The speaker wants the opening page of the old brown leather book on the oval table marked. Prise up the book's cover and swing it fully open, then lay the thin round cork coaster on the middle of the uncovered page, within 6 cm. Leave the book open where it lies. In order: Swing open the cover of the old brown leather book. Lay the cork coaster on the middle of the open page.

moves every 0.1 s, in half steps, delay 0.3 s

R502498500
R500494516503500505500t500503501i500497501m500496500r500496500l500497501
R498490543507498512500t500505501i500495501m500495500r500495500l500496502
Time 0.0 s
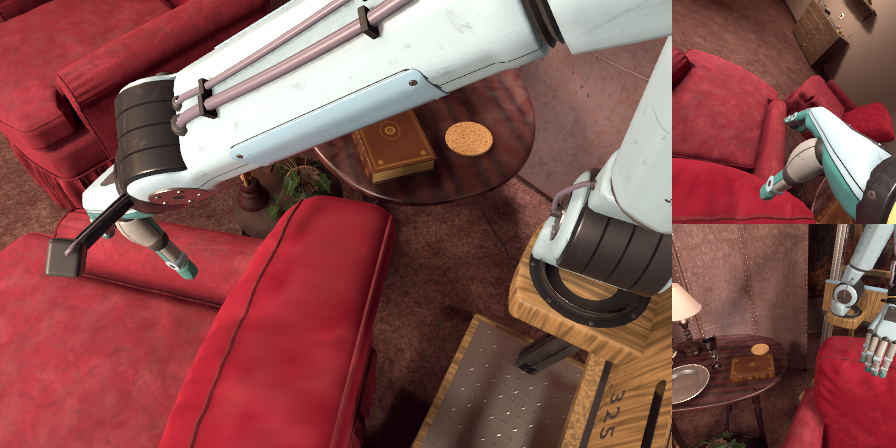C555 R439617326500600500414500551096t515488623i521606624m504606625r487607622l472604602e550523305

R499486576513496522500t500508501i500492501m500492500r500492500l500495503
R500486607516494528500t500509500i500491500m500491500r500491500l500494503
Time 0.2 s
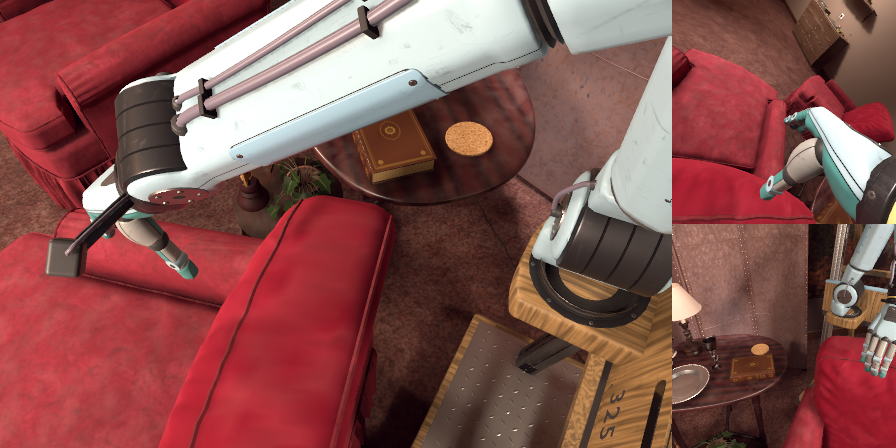C555 R439617328499600501414499551096t515489623i521604625m504604625r488604622l472602603e550523305

R503486626519492533500t500510500i500491500m500490500r500490500
R509488638518492535500t500510500i500490500m500489500r500490500l501494503
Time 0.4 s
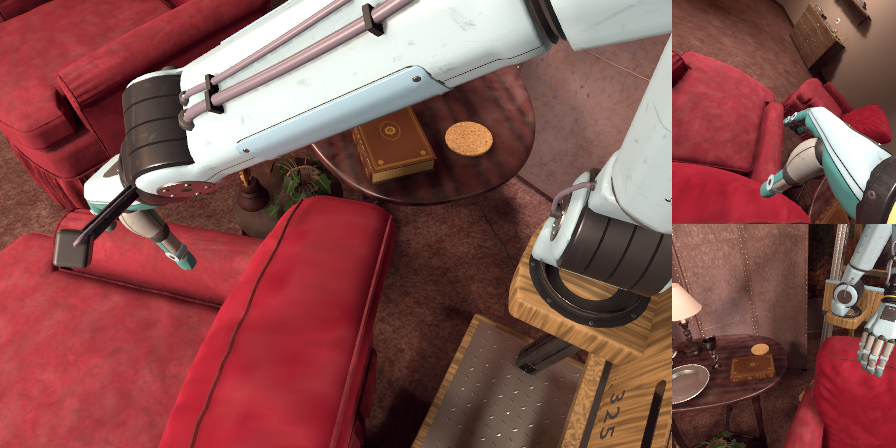C555 R439616332495600503414494551092t515493624i521600626m504601625r488601622l472601604e551523305

R523492637518490535500t500511500i500490500m500489500r500489500l500494503
R538494636517490531500t500511500i500489500m500489500r500489500l500491502
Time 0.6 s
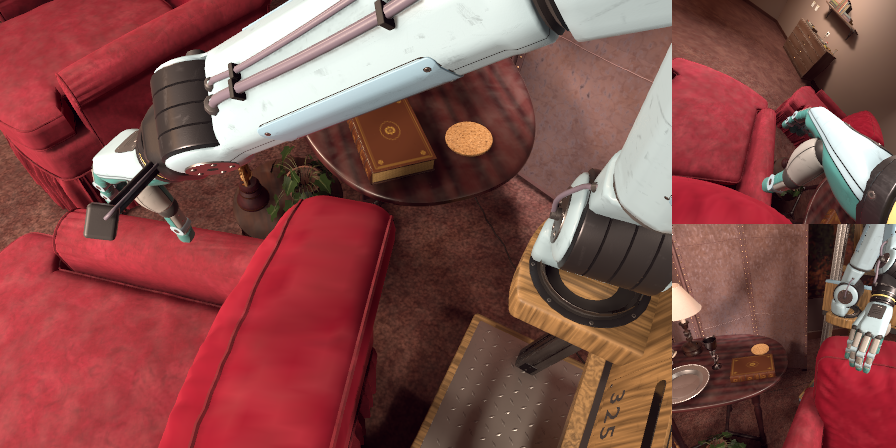C555 R438615346483598509414480547077t515501624i521592625m504593625r488593622l472596606e552523305

R553500634514488528500t500501500i500500499m500499500r500494500l500491501
R562506632511488525500t500512500i500495500m500497500r500495500l500492500
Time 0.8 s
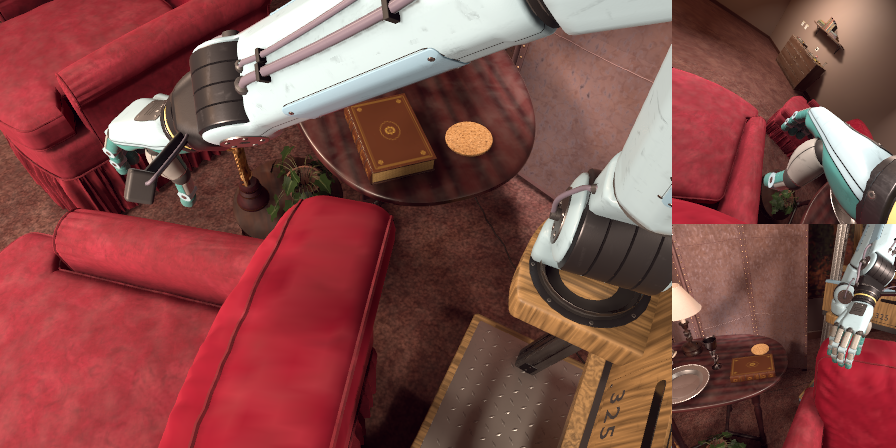C555 R439614357473595514415470543063t515508624i521585625m504586625r488586622l472592608e551523304

R565512626510488521500t500501500i500498500m500498500r500499500l500502499e475494562
R565518618508488518500t500503500i500494500m500495500r500497500l500503499e461498561
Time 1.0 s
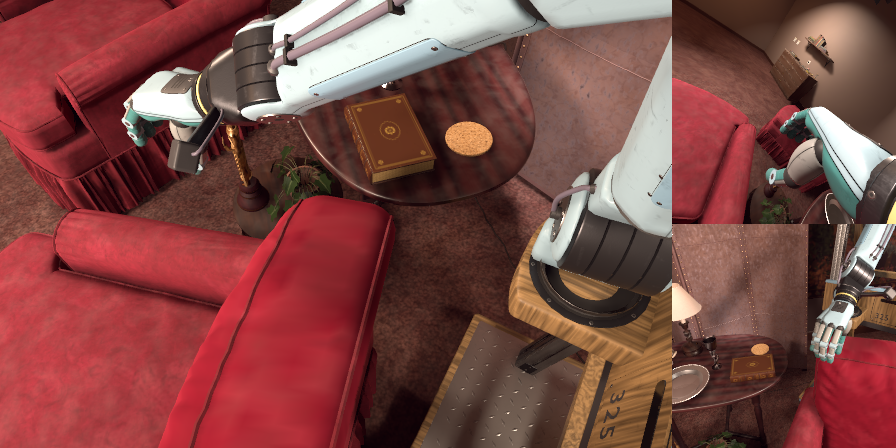C555 R443614369465592516416461539059t515510624i521584625m504584625r488582622l473584610e550523306

R563520609507486516500t500502500i500498500m500499500l500499500e438510547
R562524603505486514500t501518497i500492499m500496499l500494500e420518545
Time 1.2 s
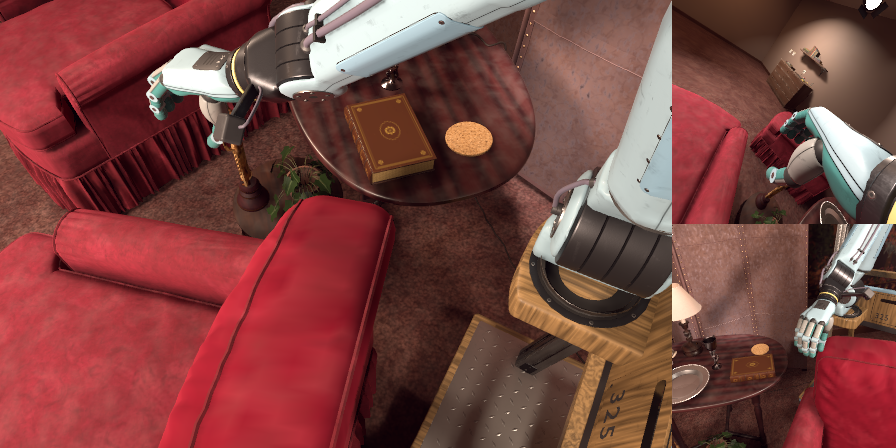C555 R448615380459590518418455535051t515515624i521580625m504582625r488580622l472585609e548522312

R561528599505486514500t500501500i500499500m500498500l500498500e408526552
R559530598504486511500m500498500l500498500e402532567
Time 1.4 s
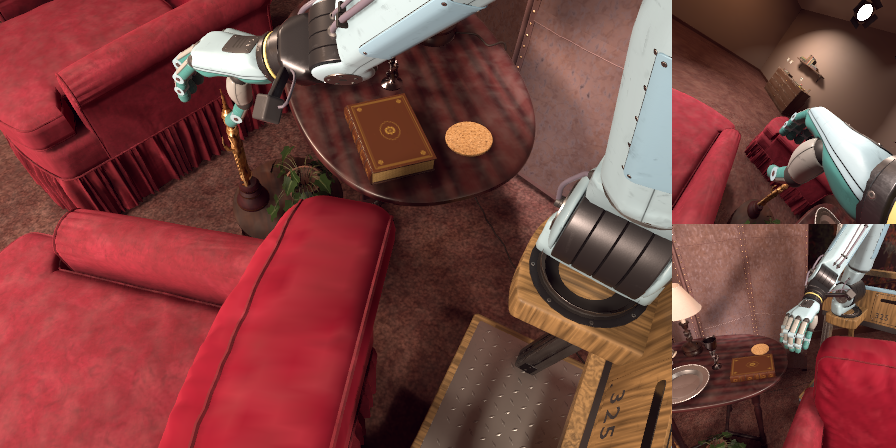C555 R452617387455588518418452532050t515514624i521579625m504580625r488579622l473585609e544522316

R561532599502486511500l500499500e398540585
R563536601502484511500e396550603
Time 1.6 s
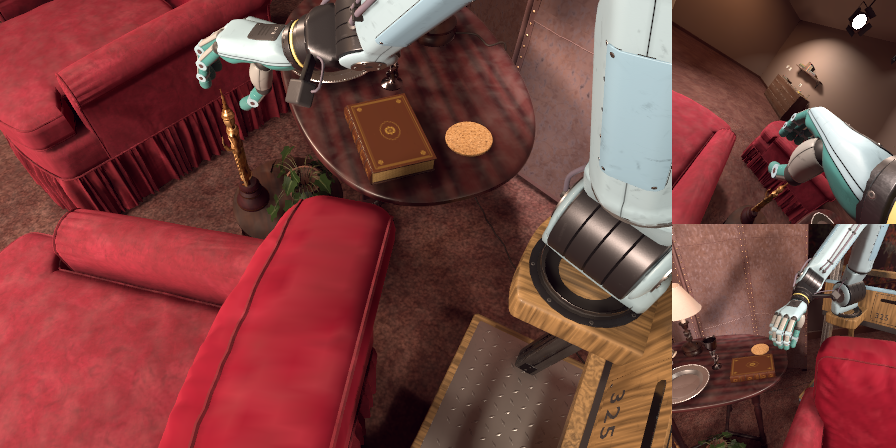C555 R457619395451586517419448528037t516524623i521575625m504578625r488579622l472581609e536524320

R568542604502482509500t500499500e399560624
R576548604502480509500e408570645
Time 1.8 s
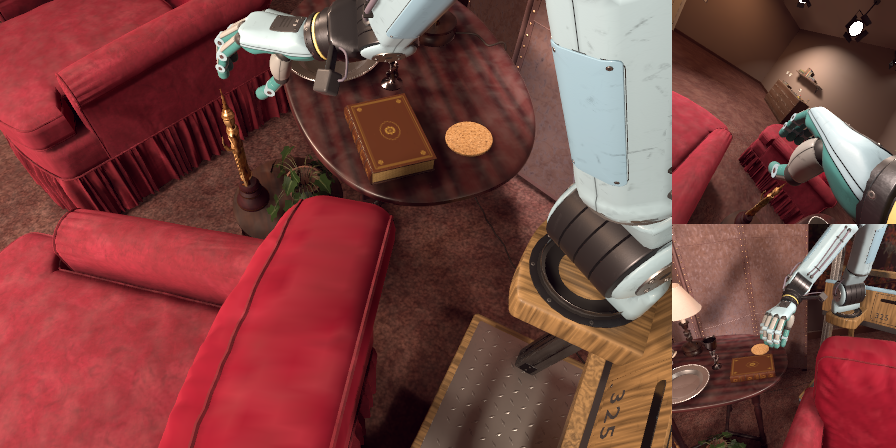C555 R461621403448584516419446524046t515517624i521577625m504578625r488579622l472581609e528527326

R586556598500478508500e423578661
R594564590500476508500e439586671
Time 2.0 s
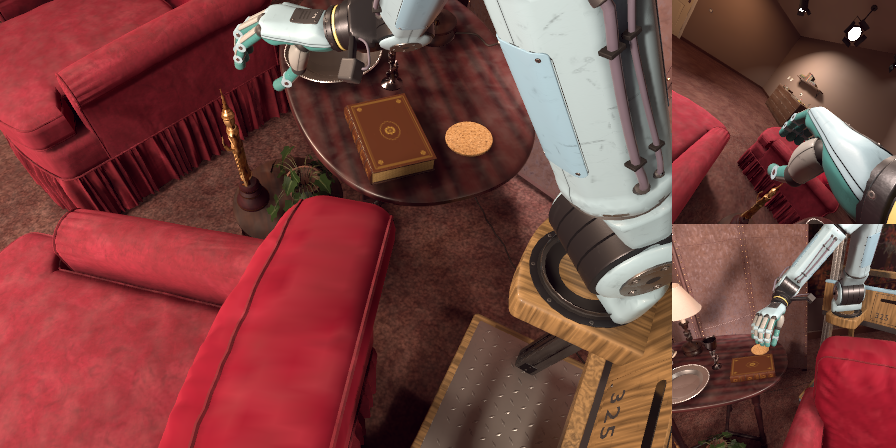C555 R466625412445582514420443519047t515516624i521578625m504578625r488579622l472581609e519532335

R600570581498476508500e470584678
R606574574498476508500e515570682
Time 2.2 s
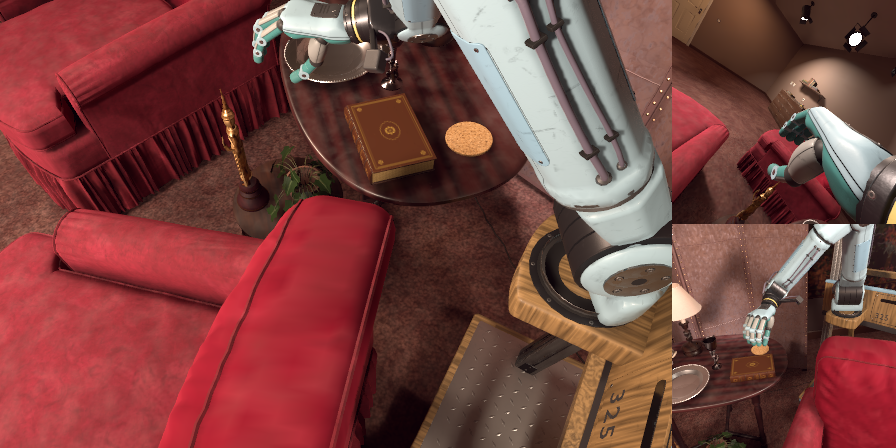C555 R473629420442581511420441514047t515516624i521578625m504578625r488579622l472581609e512538348

R608576564499476506500e556556680
R609578559501476506500e585548670
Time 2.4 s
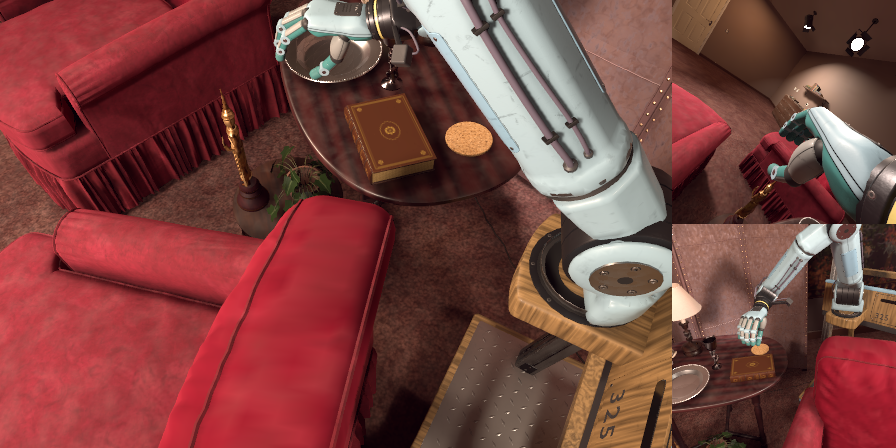C555 R480635427440580507421440508047t515516624i521578625m504578625r488579622l472581609e508545362

R611578553501476504500e603546658
R612580549499478504500e614550646
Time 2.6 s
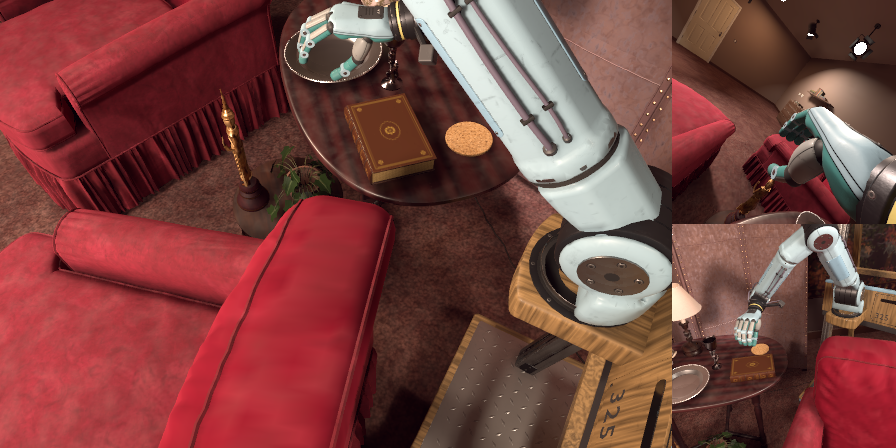C555 R489642433438579502421438503047t515516624i521578625m504578625r488579622l472581609e511550377

R611580545499478504500e623552634
R609584542500480502500e628556618
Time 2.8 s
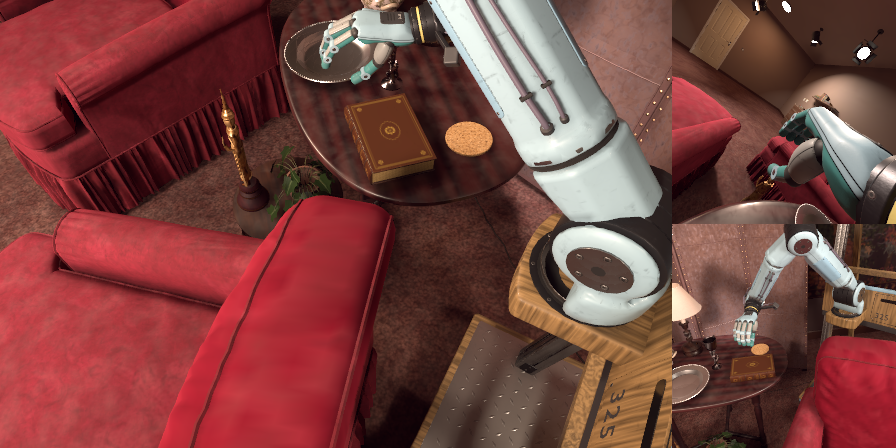C555 R498649438437578498422437497047t515516624i521578625m504578625r488579622l472581609e519554391

R606584539500482502500e631556605
R599580534500484500500e619560588
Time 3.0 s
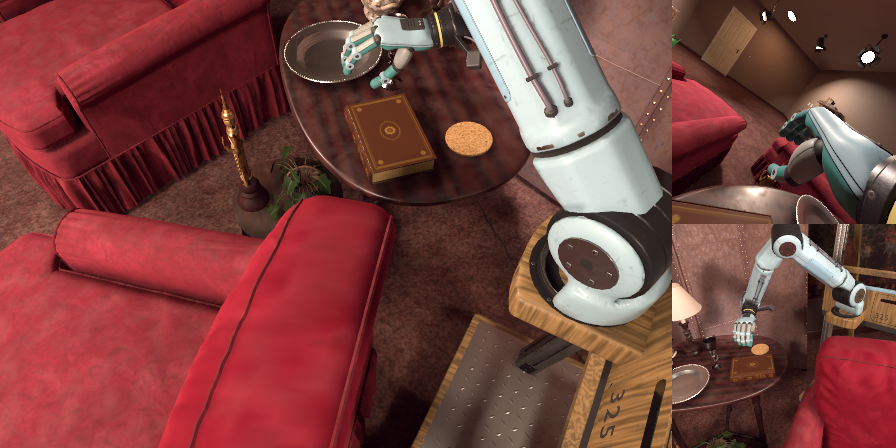C555 R507656441437577494423436493047t515516624i521578625m504578625r488579622l472581609e529558403

R592574528500486500500e607556570
R582566519500490500500e581558556
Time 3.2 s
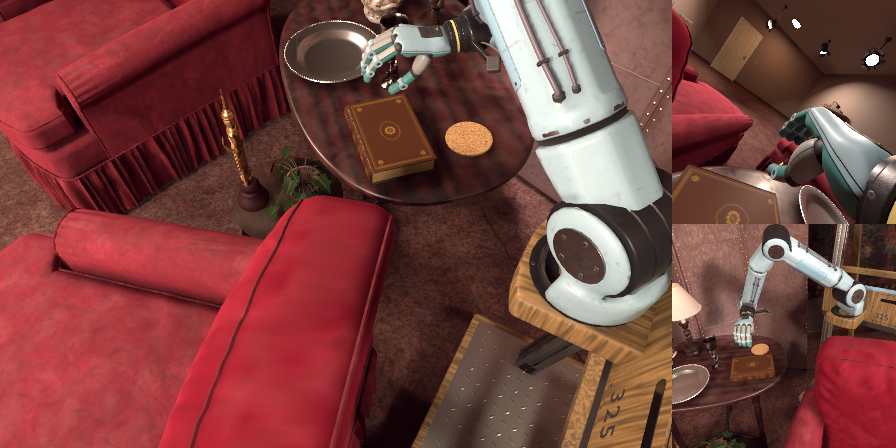C555 R516663445437577490424436488047t515516624i521578625m504578625r488579622l472581609e540563412

R573560513500492500500e561556545
R560550508500494500500e555548536
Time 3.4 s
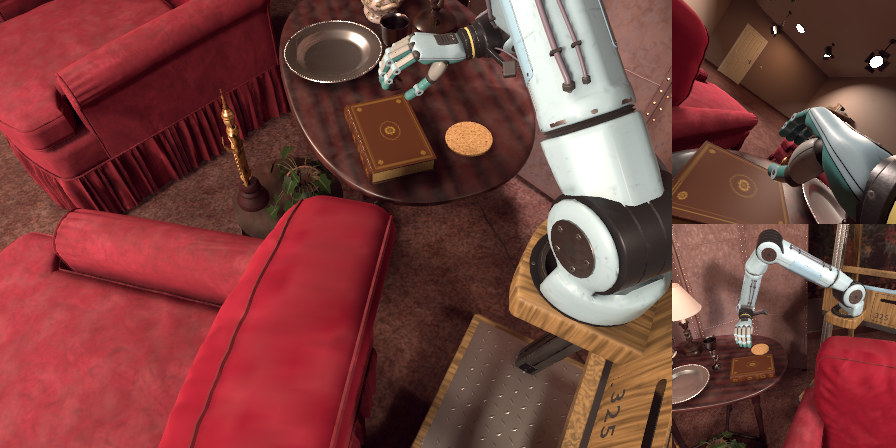C555 R524670447437577487425436485047t515516624i521578625m504578625r488579622l472581609e549568419

R544538504e550532524
R531524501502496500500e540516514
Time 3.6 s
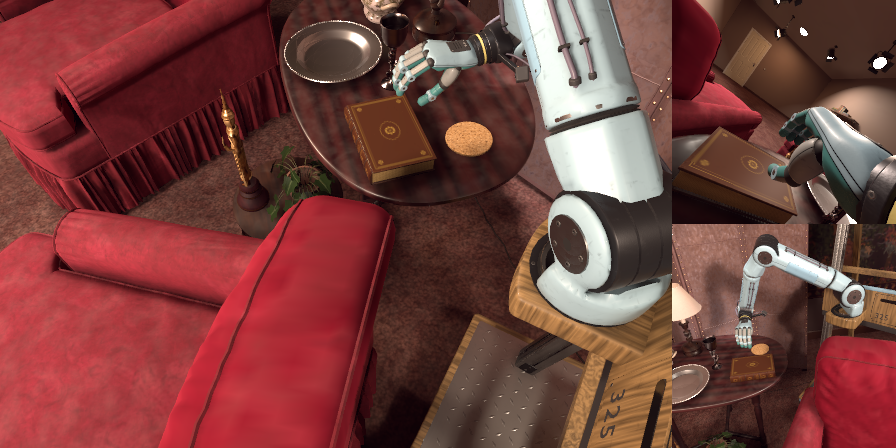C555 R530675449437576485425436483047t515516624i521578625m504578625r488579622l472581609e555573423

hold
R507504497
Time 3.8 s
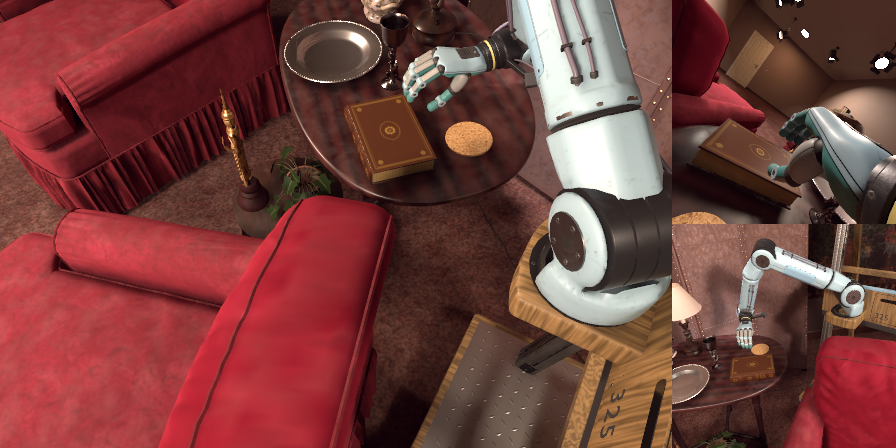C555 R535680450437576484426435482047t515516624i521578625m504578625r488579622l472581609e559577426

hold
hold
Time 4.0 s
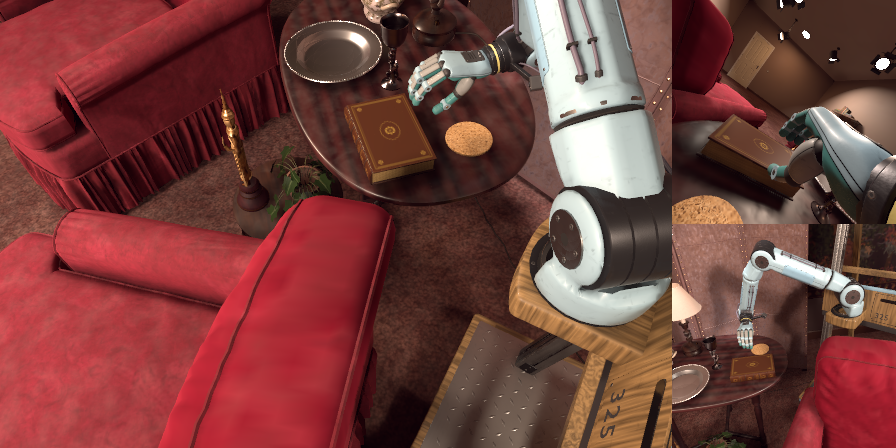C555 R536681450437576484426435481047t515516624i521578625m504578625r488579622l472581609e562578426

hold
hold
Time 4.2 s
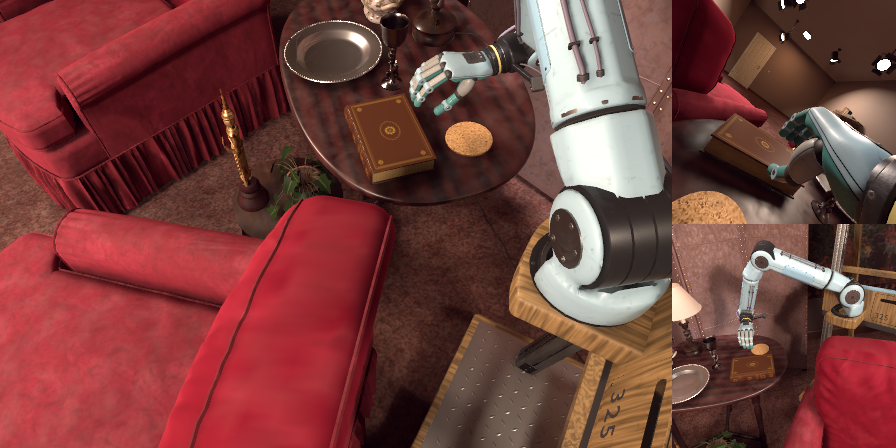C555 R537681450437576484426436481047t515516624i521578625m504578625r488579622l472581609e562578427

hold
R500494498
R501494496
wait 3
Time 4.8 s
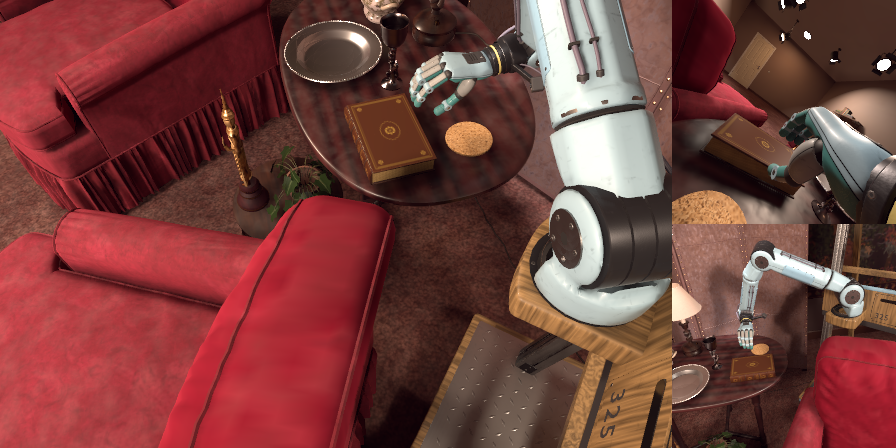C555 R537681450437576484426436481047t515516624i521578625m504578625r488579622l472581609e562578426

R497510497
R491524494497502503500
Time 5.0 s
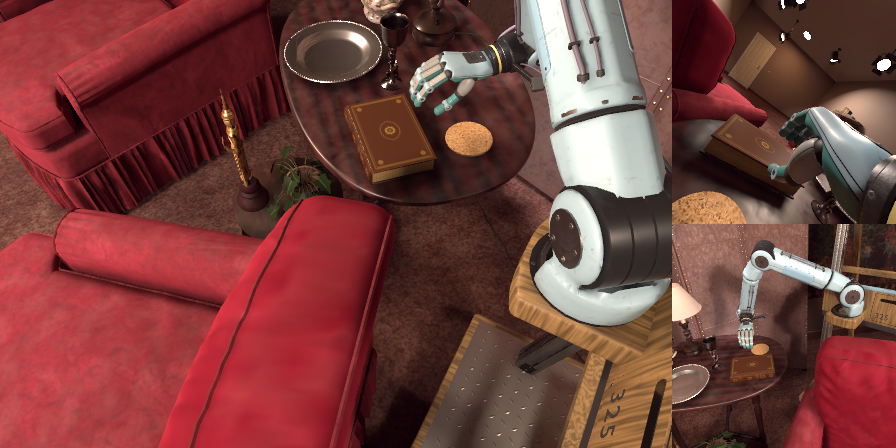C555 R537681449437576484426436481047t515516624i521578625m504578625r488579622l472581609e562578426

R483540492
R478548491499500506500
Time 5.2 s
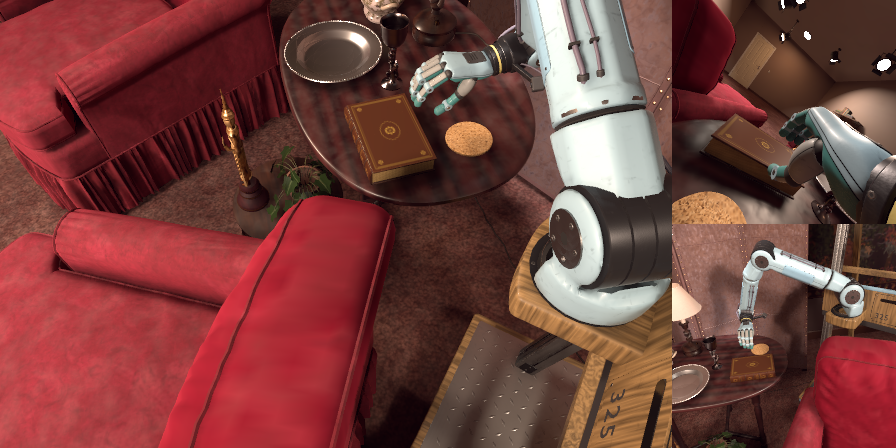C555 R536681449437576484426435481047t515516624i521578625m504578625r488579622l472581609e562578427

R474544490
R472534489
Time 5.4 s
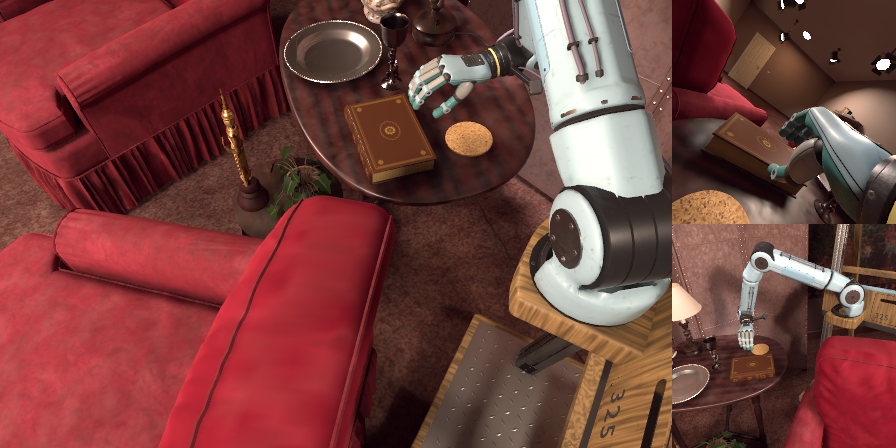C555 R535684449437576484427435482047t515516624i521578625m504578625r488579622l472581609e562581428

R473518492
R475506492
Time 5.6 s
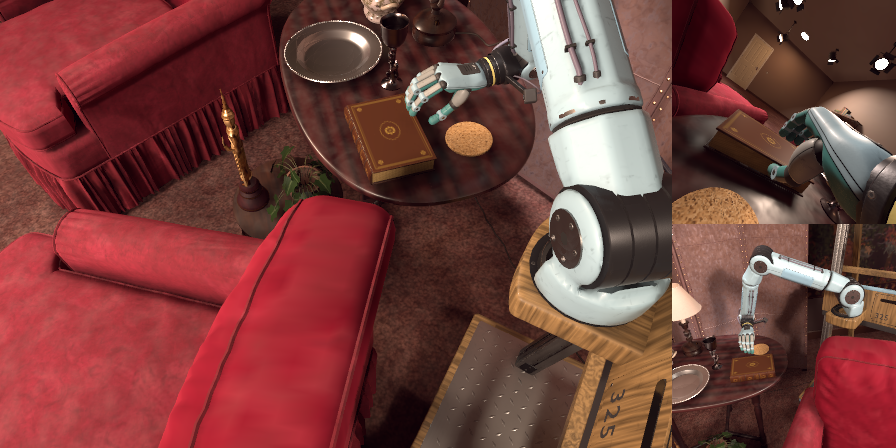C555 R533689448435574483428433482047t515516624i521578625m504578625r488579622l472581609e562584429

R485494494
R493486496
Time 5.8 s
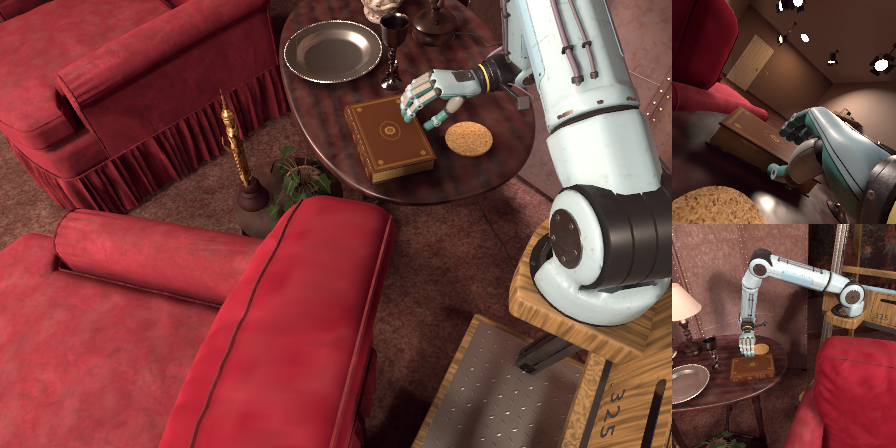C555 R530691447435574483428433482047t515516624i521578625m504578625r488579622l472581609e560586430

R497478497
R497474497t500502500i500499500m500498500r500498500l500498500
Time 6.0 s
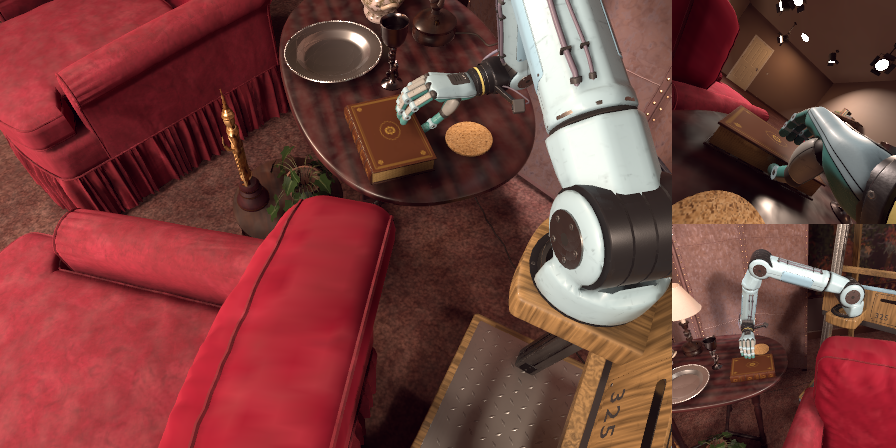C555 R529690447435574483428433482047t515516624i521578625m504578625r488579622l472581609e559586430

R495468497t500504500m500499500r500495500l500495500
R491462496500500498500t501510499i500496500m500498500r500494500l500494500
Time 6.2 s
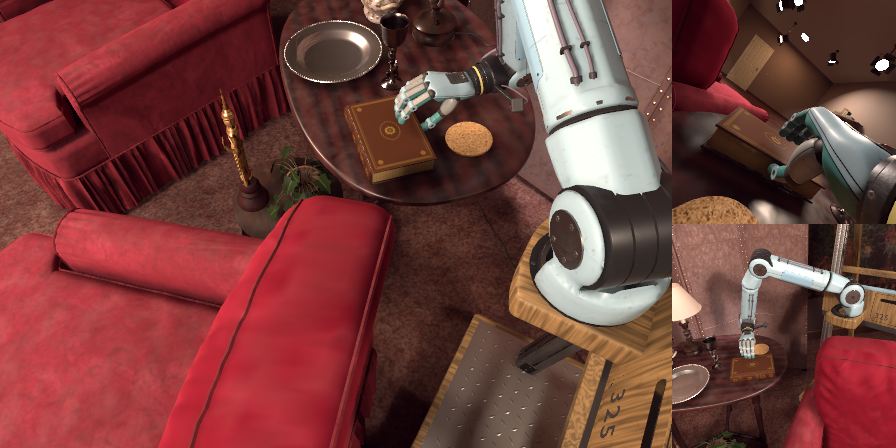C555 R529689447435574484428433482048t515515624i521578625m504578625r488579622l472581609e559585429

R479454493502500492500r500496500l500496500
R469446491503500486500t500509499i500496500m500498500r500497500l500497500
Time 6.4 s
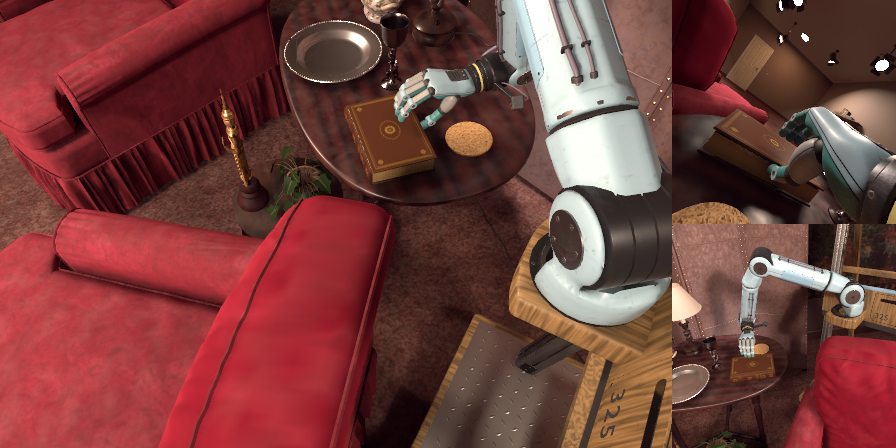C555 R528687447435575484428433482047t515515625i521577625m504577625r488577622l472578609e559583428

R458434486506500475500t500507499i500495500m500496500r500497500l500497500
R450428484508500465500t499495501i500501500m500499500r500502500l500502500
